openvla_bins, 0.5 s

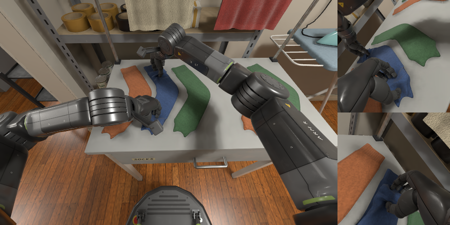R -51 -194 635, 0 57 82, -46 -73 51, 37, tips 15 24 124, 21 73 125, 4 80 125, -12 73 122, -27 75 109. L -61 28 483, 0 55 83, -47 73 -49, 33, tips 16 -28 123, 21 -72 125, 4 -79 125, -13 -74 122, -27 -76 110. Base. Head 0 46. Camera 1251, 0 -57 -82

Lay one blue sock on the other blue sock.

127 127 129 128 128 128 103 127 127 128 128 128 128 128 128 129 128 127 128 128 128 128 127 130 126 128 128 128 90 128 130 128 128 130 128 128 130 128 128 131 128 128 132 127 128 128 128 128 128
